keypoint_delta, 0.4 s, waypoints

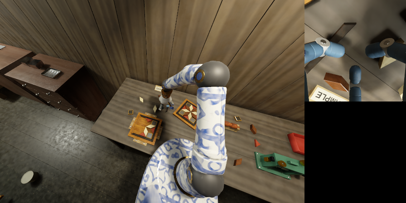R 96 735 445, 1 100 1, -100 1 10, 33, tips 0 -25 133, 21 12 133, -21 12 132. Base. Camera 1583, 0 83 56, 100 0 0

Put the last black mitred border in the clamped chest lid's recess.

R533517529497500488503500513t500500500i500500500m500500500 B500500500
